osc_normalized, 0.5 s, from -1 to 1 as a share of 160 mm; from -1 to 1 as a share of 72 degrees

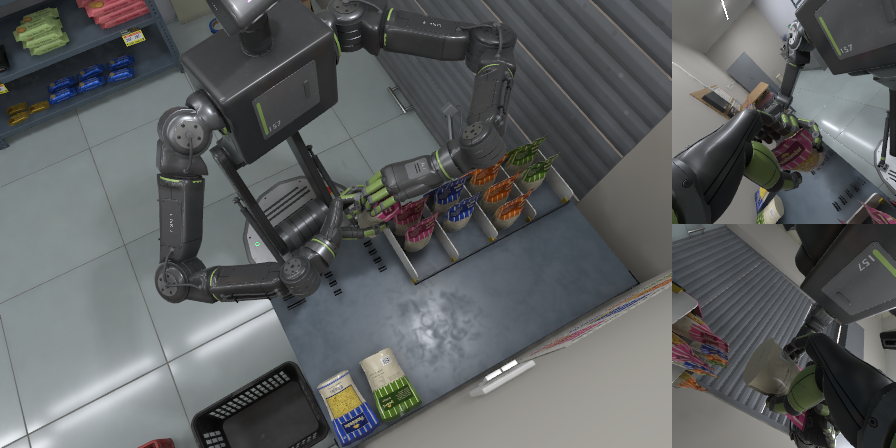R 394 -1 253, 38 92 -7, -92 38 -3, 62, tips 15 9 125, 24 85 126, 6 85 126, -10 41 65, -22 39 59. L 402 16 303, -11 -31 -95, 47 82 -32, 62, tips 15 -8 124, 21 -85 126, 4 -85 125, -13 -86 122, -28 -88 109. Base. Camera 686 -301 1170, -32 21 -92, 64 77 -4

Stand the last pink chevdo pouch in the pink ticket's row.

[0.000, 0.000, 0.000, 0.000, 0.000, 0.000, -0.24, 0.000, 0.000, 0.000, 0.000, 0.000, 0.000, 0.000, 0.000, 0.000, 0.000, 0.000, 0.000, 0.000, 0.000, 0.000, 0.000, 0.000, 0.000, 0.000, 0.000, 0.000, 0.58, 0.017, -0.191, 0.001, 0.010, 0.085, 0.008, -0.008, 0.090, 0.017, 0.000, 0.000, 0.000, 0.000, 0.000, 0.000, 0.000, 0.000, 0.000]
